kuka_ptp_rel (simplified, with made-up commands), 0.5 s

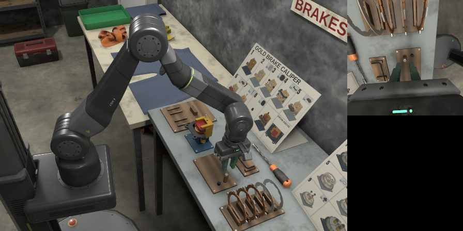R joints 8 43 81 0 55 -107, 573 -137 97, 0 0 -100, -99 -16 0, 23. Torso joints 490. Base. Camera 196 -799 970, 19 73 -66, 97 -23 2

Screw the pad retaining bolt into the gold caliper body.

PTP_REL {A1 0.07, A2 1.54, A3 0.78, A4 0.09, A5 -2.47, A6 -0.65}
